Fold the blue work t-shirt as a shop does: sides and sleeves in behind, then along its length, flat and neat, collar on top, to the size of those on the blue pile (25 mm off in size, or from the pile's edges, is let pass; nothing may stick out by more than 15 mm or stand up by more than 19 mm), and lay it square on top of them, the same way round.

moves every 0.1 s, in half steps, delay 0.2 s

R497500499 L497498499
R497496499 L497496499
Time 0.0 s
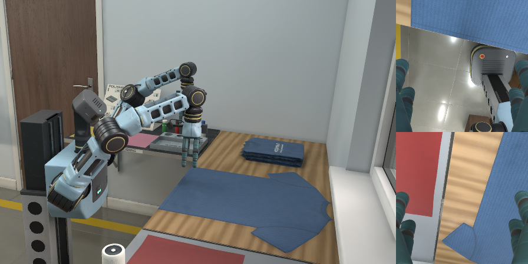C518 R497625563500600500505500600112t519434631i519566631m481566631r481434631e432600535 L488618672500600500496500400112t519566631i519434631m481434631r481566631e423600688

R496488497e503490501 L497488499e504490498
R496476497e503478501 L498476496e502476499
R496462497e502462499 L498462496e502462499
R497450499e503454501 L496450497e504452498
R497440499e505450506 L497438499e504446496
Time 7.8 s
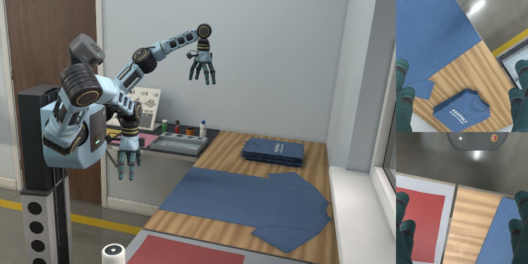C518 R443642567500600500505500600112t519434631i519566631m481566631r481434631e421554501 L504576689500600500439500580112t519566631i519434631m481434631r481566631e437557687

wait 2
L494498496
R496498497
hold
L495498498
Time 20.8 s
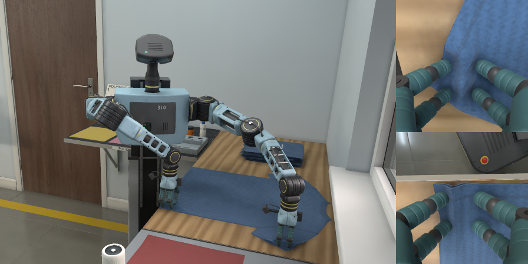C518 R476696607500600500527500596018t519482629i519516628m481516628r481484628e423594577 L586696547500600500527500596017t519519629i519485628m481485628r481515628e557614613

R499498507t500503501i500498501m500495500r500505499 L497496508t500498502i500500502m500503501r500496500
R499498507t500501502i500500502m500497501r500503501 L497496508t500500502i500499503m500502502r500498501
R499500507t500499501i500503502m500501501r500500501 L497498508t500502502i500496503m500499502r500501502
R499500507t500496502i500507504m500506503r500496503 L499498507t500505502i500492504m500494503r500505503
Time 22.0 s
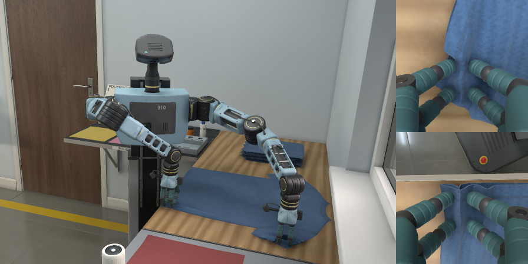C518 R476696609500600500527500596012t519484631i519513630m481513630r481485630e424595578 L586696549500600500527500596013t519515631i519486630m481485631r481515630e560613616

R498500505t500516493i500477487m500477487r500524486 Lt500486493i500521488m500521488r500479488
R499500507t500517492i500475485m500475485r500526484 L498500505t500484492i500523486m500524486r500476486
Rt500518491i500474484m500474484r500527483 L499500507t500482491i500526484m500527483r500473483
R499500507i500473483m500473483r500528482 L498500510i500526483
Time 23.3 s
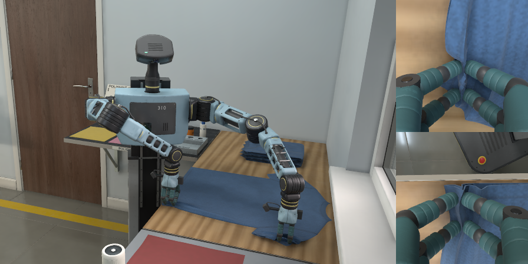C518 R477696611500600500527500596001t519489629i519506628m481507628r481492629e425597578 L587696551500600500527500596000t519509629i519493628m481492628r481508628e562612618

R499490507 L503468519
R500486509 L503462523e521470528
R500486509 L504456525498500501500e521468532
R500486509502500499500 L503454528498500501500e523468536
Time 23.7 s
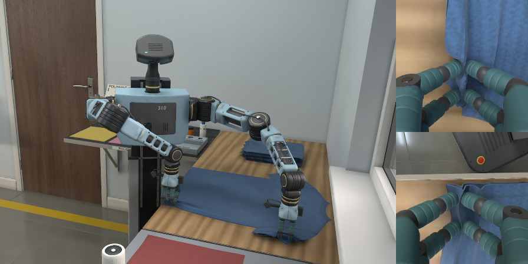C518 R477695611500600501527499596001t519489629i519506628m481507628r481492629e424596578 L587693553500600499527501596000t519509629i519493628m481492628r481508628e565610621

R500486509 L504452529496500502500
R500484509502500499500 L505452531
R499484512502500499500 L506452535496500502500
R499482512504500498500i500473482 L507450537
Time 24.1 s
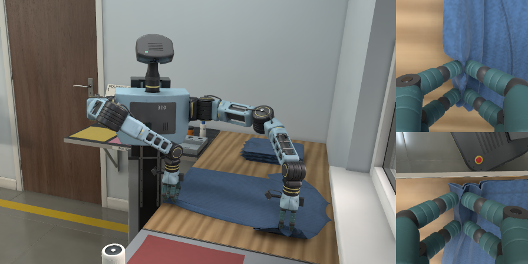C518 R478693613500600501527499596001t519489629i519506628m481507628r481492629e424595578 L588685557499600498527502596000t519509629i519493628m481492628r481508628e569604627

R499484512 L506450539498500501500
R501482511 L506450539496500500500
R502484513502500499500 L507450541
R503484514504500500500 L508452543496500502500
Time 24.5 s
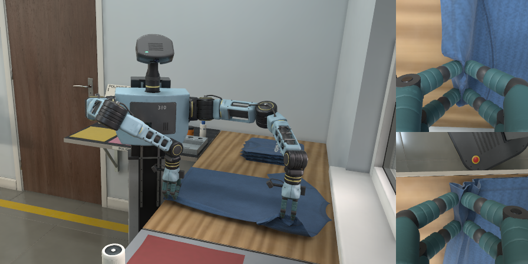C518 R478690614501600503527497596001t519489629i519506628m481507628r481492629e423594577 L590677563499600496527504596000t519509629i519493628m481492628r481508628e573601636

R501484515 L509454545496500502500
R500484513504500500500 L509456545
R500486513504500498500 L510458546496500502500
R501486515504500498500 L511462548496500502500
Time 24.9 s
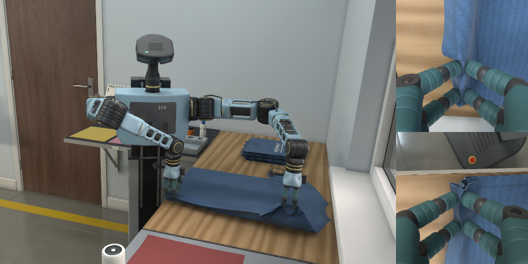C518 R479687617501600505527495596001t519489629i519506628m481507628r481492629e423593577 L592670570498600493527507596000t519509629i519493628m481492629r481508628e576600646

R501488515504500498500 L512466550496500502500
R502488517 L510470551496500502500
R502490517504500498500 L510474551496500502500
R502492517504500498500 L510478551496500502500
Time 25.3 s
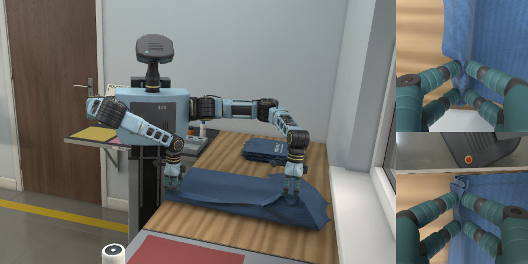C518 R479685619502600507527493596001t519489629i519506628m481507628r481492629e423593577 L594663578497600491527510596000t519509629i519493628m481492629r481508628e578601656

R502494517504500498500 L510484551496500500500
R501496515504500500500 L511488548496500500500
R501496511 L507494537
R500498504502500499500
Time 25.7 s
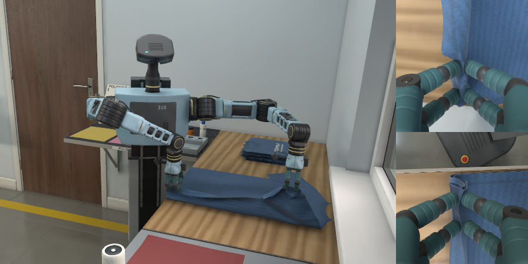C518 R480684621502600509527491596001t519489629i519507628m481507628r481492629e423593578 L596660585497599488527512595000t519509629i519493628m481492629r481508628e578604665

hold
hold
R496500502
hold
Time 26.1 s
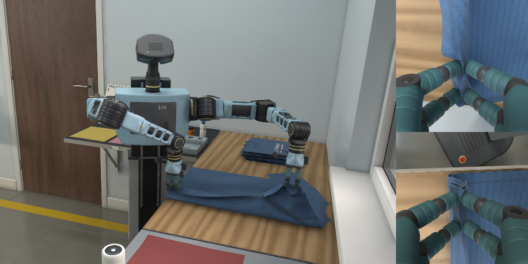C518 R480683622503599510527489596001t519489629i519507628m481507628r481492629e423593578 L597660589497599487527513595000t519509629i519493628m481492629r481508628e577605670

hold
hold
hold
R498498505 L502498517498500501500
R501498511502500499500 L506500535496500502500
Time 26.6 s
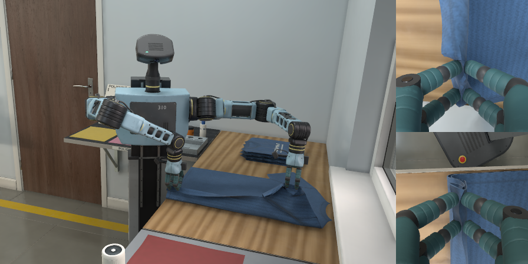C518 R480684622503599510527489596001t519489629i519507628m481507628r481492629e423593578 L597660589496599487527513595000t519509629i519493628m481492629r481508628e577605670

R502500517504500498500 L509504549e489526541
R503500519 L511508553496500500500e488532547
R502502517504500498500 L510512551496500500500
R501504515504500500500 L510518551495500503500
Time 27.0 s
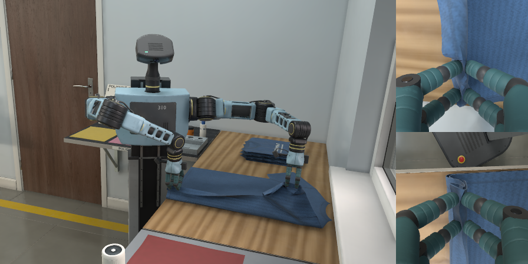C518 R480683624503599511527489596001t519489629i519507628m481507628r481492629e424594578 L599660593496599486527515595000t519509629i519493628m481492629r481508628e577607674

R501506515504500500500 L510522551496500502500
R501508515504500498500 L512526550496500502500
R501508515504500498500 L511530548496500500500
R501508515504500498500 L510534546496500500500
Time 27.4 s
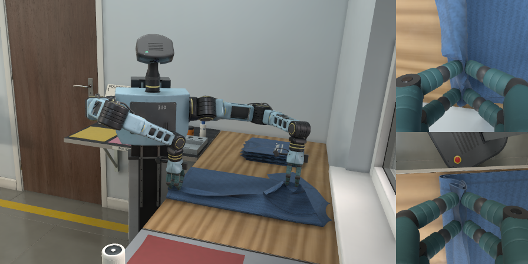C518 R481684626503599513527486595001t519490629i519507628m481507628r481492629e425595578 L601663602495598483527518595000t519509629i519493628m481492629r481508628e574613682

R503510514504500498500 L509538545
R502510513 L509540545496498502500
R502512513504500498500 L508540543
R500512513 L507542541496500502500e482520527
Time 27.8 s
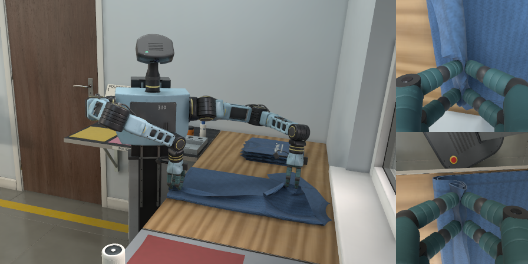C518 R482686629504599515527484595001t519490629i519507628m481507628r481492629e426596578 L603669609495598481527520594000t519509629i519493628m481492629r481508628e571616688

R500512513504500498500 L506542539
R499512512 L508544538496500500500
R501512511502500499500 L507544537
R501512511502500499500 L506544535
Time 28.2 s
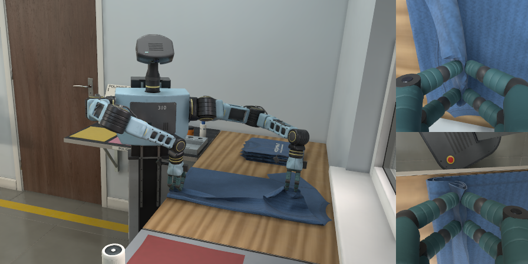C518 R482688631505598517527482595001t519490629i519507628m481508628r481492629e427598579 L605676616493598479526522594000t519509629i519493628m481492629r481508628e568619693

R501512511 L505542531497500499500
R500512509502500499500 L505540529
R500512509502500499500 L505538527496500502500e489512510
R500510509e500522500 L504536525e490514507
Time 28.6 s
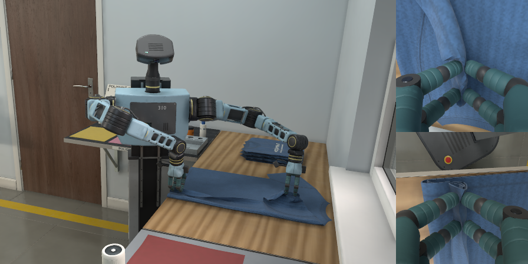C518 R483690632505598518526481595001t519490629i519507628m481508628r481492629e428600579 L607684621494597477526524594000t519509629i519493628m481492629r481508628e566621696

R499510507502500499500e499528498 L502532521
R499508507e496528496 L503528519
R498506505502500499500e494520496 L500520513499500498500
hold
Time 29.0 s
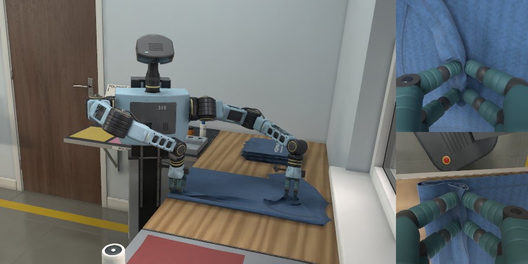C518 R483692633505598519526480594001t519490629i519507628m481508628r481492629e428603579 L608690625493597476526525593000t519509629i519493628m481492629r481507628e564623698

hold
hold
hold
hold
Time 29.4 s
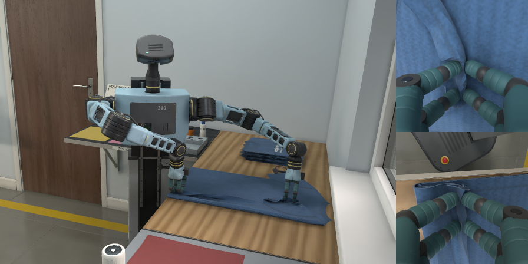C518 R483693634506598520526479594001t519490629i519507628m481508628r481492629e428605579 L608693627493597475526526593000t519509629i519493628m481492629r481507628e564624698

hold
L498498501
L500498500
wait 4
R499498503 L497498504t500482491i500526483m500527483r500473483
R498498505502500499500t500516492i500477485m500477486r500525485 L498498505502500499500t500485493i500522487m500524487r500477487
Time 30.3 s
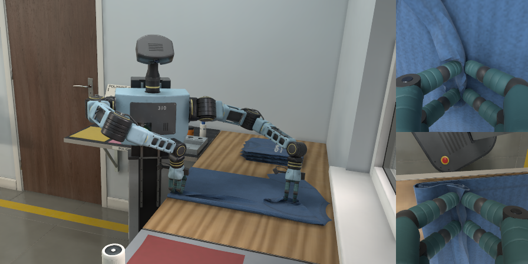C518 R483693634506598520526479594001t519490629i519507628m481508628r481492629e428605579 L608693627493597475526526593000t519509629i519493628m481492629r481507628e564623698

R499498507t500513495i500481490m500481490r500520490 L499496507t500489495i500517491m500518491r500483491
R500498509t500511495i500483491m500483491r500518491 L500496509504500500500t500491496i500515493m500516492r500485493
R500498509502500499500t500507497i500489494m500488494r500512494 L500496509t500494498i500510496m500511495r500490495
R500496509t500499501i500501500m500501500r500500499 L500496509504500498500t500502501i500498501m500499500r500501500
R499496507502500499500t500493502i500510502m500509502r500491502 L500496509504500498500t500508502i500490502m500491502r500509502
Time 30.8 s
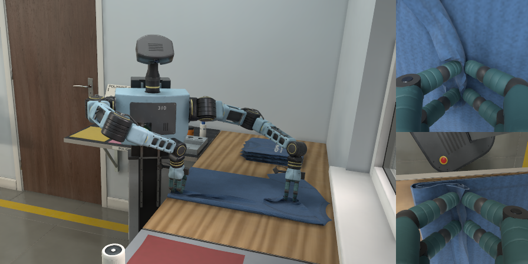C518 R484693635506598521526478594001t519490629i519507629m481508629r481492629e428606579 L608693628493597477526524593000t519510629i519493628m481492629r481508629e564623698

R499496507502500499500t500490502i500513502m500512502r500488502 L500496509t500510502i500487502m500488502r500512502
R499498507t500490501i500513502m500513502r500487502 L500496509504500498500t500510501i500487502m500488502r500512502
R500498509503500501500m500508501r500492501 L499496507
R500498509t500496500i500505500m500505500r500495500 L499496507504500500500t500504500i500495500m500495500r500505500
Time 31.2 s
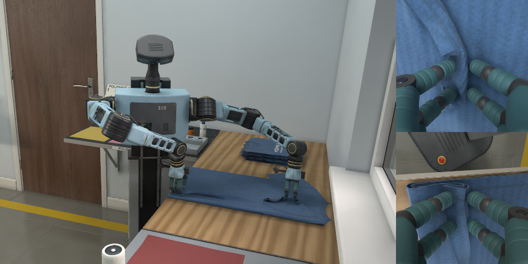C518 R484692636506597522526477594013t519484631i519514630m481514630r481486630e428606579 L609693629494597478526522594013t519516631i519486630m481486630r481514630e564623699

R500496509504500498500t500496500i500505500m500505500r500495500 L499498507504500500500t500505500i500495500m500495500r500506500
R500496509 L499498507i500496500m500496500
R500496509t500495500i500505500m500505500r500495500 L500498509504500498500t500505500i500494500m500494500r500506500
R499498507502500499500i500504500 L500496509504500498500i500496500m500496500
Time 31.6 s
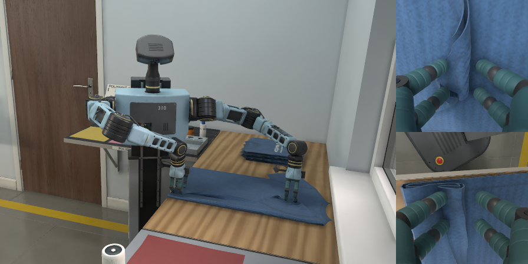C518 R484692637506597523526476593031t519476631i519523631m481523631r481477631e428606579 L609693630494598481526520594031t519524631i519477631m481477631r481523631e564622698

R499498507 L500496509
Lr500501500
hold
hold
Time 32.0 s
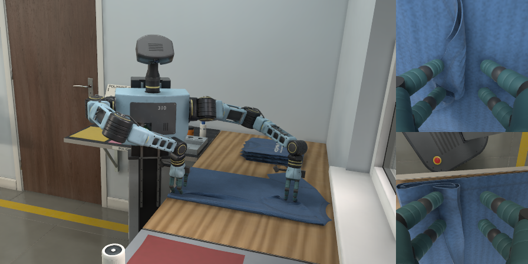C518 R485691638507597524526475593039t519472631i519527631m481527631r481473631e428607579 L610692631495598483526518595039t519528631i519473631m481473631r481528631e564622699

R499498507502500499500 L499498507
R501498511504500500500 L499496512
R501496515506500499500 L501496515
R501496515506500499500 L501496515
R501496515505500497500 L501498515
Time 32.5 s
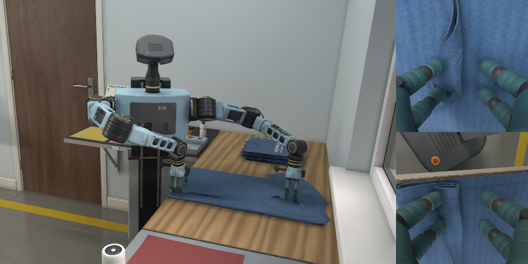C518 R485691639507596526526473593039t519472631i519528631m481527631r481472631e428607579 L610692633495598483526518595039t519528631i519473631m481472631r481528631e564622699

R501496515505500497500 L501498515
R501496515505500497500 L501498515
R503498514505500497500 L501496515
R503498514506500499500 L501496515
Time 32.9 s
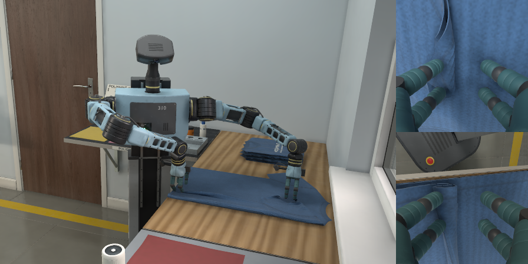C518 R486691642508595529526470592039t519472631i519528631m481527631r481472631e428608579 L610692635495598483527518595039t519528631i519473631m481472631r481528631e563622700

R503498514506500499500 L501496515
R501496515506500499500 L504496516
R501496515505500497500 L504498516
R501496515505500497500 L501498515
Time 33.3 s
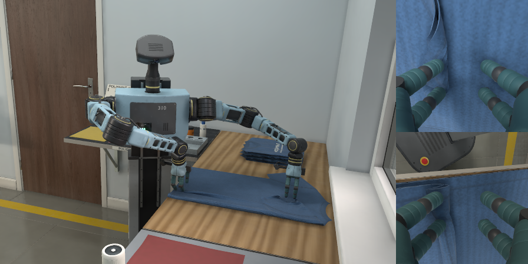C518 R486690644508594532526467591039t519472631i519528631m481527631r481472631e428609580 L611692637495598483526518595039t519528631i519473631m481472631r481528631e562622701

R501496515505500497500 L501496515
R500494513508500498500 L501492515
R500490513508500498500 L502488517
R500486513510500497500 L502486517
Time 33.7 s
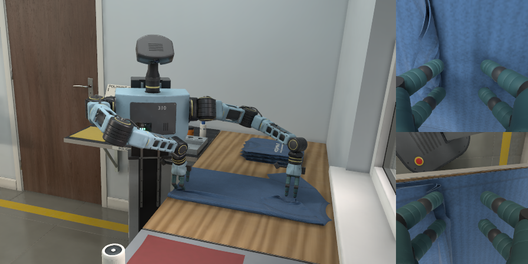C518 R487690646510593535525464590039t519472631i519528631m481527631r481472631e428610580 L612692639495598483526518595039t519528631i519473631m481472631r481528631e561622702

R501486515510500497500 L502484517
R503486514508500498500 L502484517
R503486514508500498500 L502484517
R502486513507500496500 L502486517
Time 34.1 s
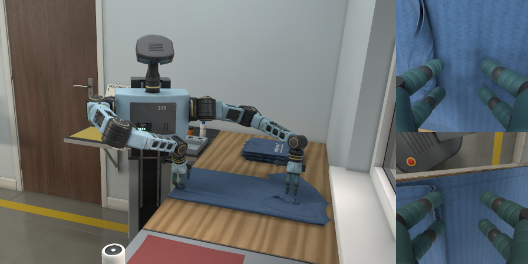C518 R487688649511591540525458587039t519472631i519528631m481527631r481472631e427612579 L612689642495598483526518595039t519528631i519473631m481472631r481528631e560621704

R500486513507500496500 L502486517
R500490509505500497500 L501488511
hold
R499498503 L499496503
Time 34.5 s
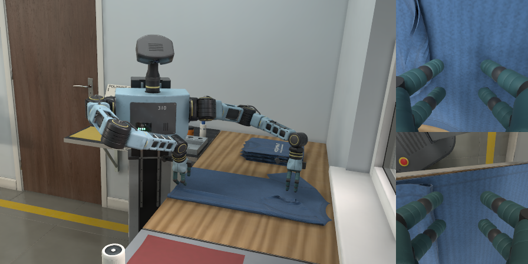C518 R488686651512589544524455586039t519472631i519528631m481527631r481472631e427613579 L613687645495598483527518595039t519528631i519473631m481472631r481528631e559621705

Le500508496
hold
hold
hold
